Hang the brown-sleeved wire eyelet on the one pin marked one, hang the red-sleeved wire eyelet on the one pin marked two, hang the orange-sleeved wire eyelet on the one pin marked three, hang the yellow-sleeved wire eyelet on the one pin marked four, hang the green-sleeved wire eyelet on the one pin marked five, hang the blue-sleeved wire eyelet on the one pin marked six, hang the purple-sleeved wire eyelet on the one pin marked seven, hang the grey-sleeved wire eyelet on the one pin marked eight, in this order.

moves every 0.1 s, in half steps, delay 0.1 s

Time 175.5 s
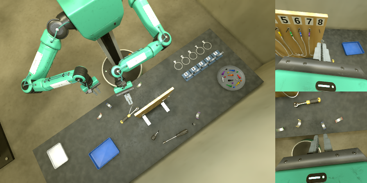C577 R415724301516594469424492436015e317694310 L477706277536553423409501459003e526694381

L514510485
L505504497498500501500
hold
hold
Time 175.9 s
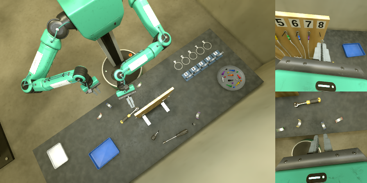C577 R415724301516594469424492436015e316694310 L479708274535553422409500459003e526694381

L501498504
hold
L502498506
hold
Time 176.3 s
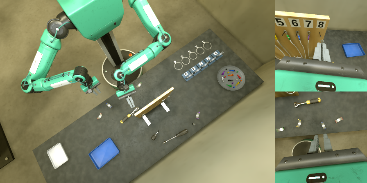C577 R415724301516594469424492436015e316694310 L479708274535553422409500459003e526695381

hold
hold
hold
hold
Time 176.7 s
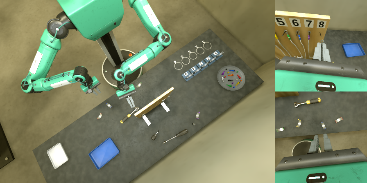C577 R415724301516594469424492436015e316694310 L479708274535553423409500459003e526695381

hold
hold
hold
hold
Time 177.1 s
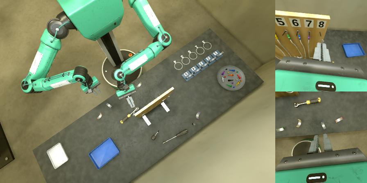C577 R415724301516594469424492436015e316694310 L479708274535553423409500459003e526695381

hold
hold
hold
hold
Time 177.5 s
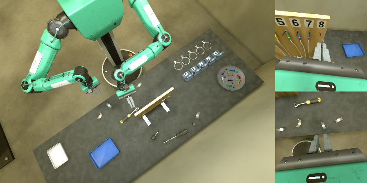C577 R415724301516594469424492436015e316694310 L479708274535553423409500459003e526695381

hold
hold
hold
hold
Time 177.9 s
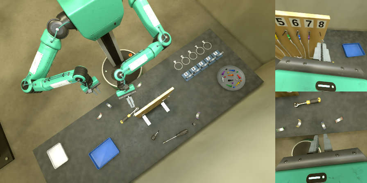C577 R415724301516594469424492436015e316694310 L479708274535553423409500459003e526695381

hold
hold
hold
hold
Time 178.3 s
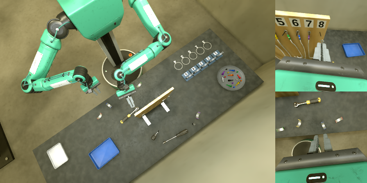C577 R415724301516594469424492436015e316694310 L479708274535553423409500459003e526695381

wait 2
L504496502
L508494497
L511494495
L508496494
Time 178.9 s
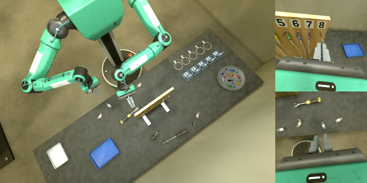C577 R415724301516594469424492436015e316694310 L480707274535553423409500459003e526694381

L508498494
L507498495
L507500495
L508502494
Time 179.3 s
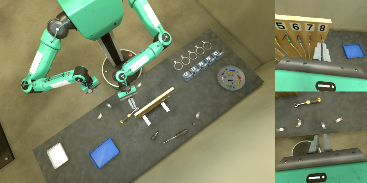C577 R415724301516594469424492436015e316694310 L482707272535553423409500459003e526694381

L509504492
L510504490
L511504488
L511504488
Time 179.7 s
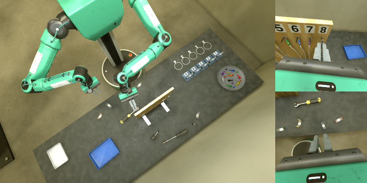C577 R415724301516594469424492436015e316694310 L483709270535553423409500459003e526694380

L508502494
hold
hold
hold
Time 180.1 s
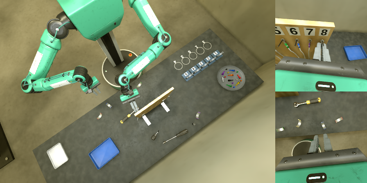C577 R415724301516594469424492436015e316694310 L485709268535553423409500459003e526694380

L500498503500500500515
L501498502500500500512
hold
L501496504
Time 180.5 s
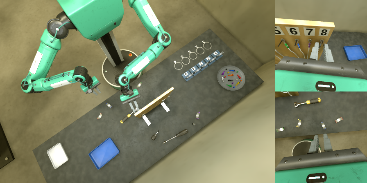C577 R415724301516594469424492436015e316694310 L485710267535553423409500459015e525694380

L496494512
L486488525
L474480543
L465474558
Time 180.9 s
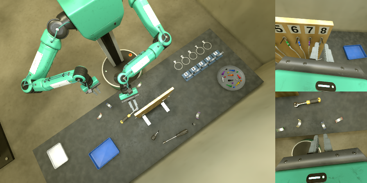C577 R415724301516594469424492436015e316694310 L483708270535553423409500459015e526694380

L463468577500500500534
L463462597
L470462604
L483466597
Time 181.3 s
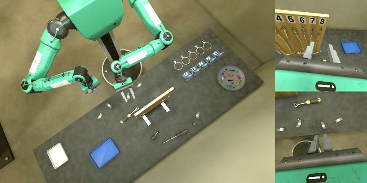C577 R415724301516594469424492436015e316694310 L475701287535553422409500459049e529694382

L492474579
L497482556
L497490534
hold
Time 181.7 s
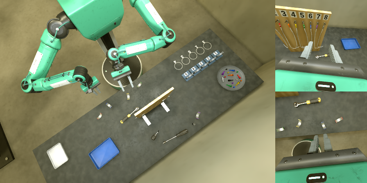C577 R415724301516594469424492436015e316694310 L473697301535552422409500459049e532694385

L500498507
hold
hold
hold
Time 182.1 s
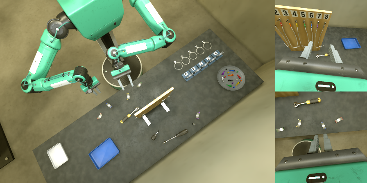C577 R415724301516594469424492436015e316694310 L472697302535553422409500459049e533693385

hold
hold
hold
hold
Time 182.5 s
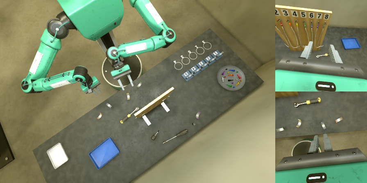C577 R415724301516594469424492436015e316694310 L473697302535553423409500459049e533693385

done
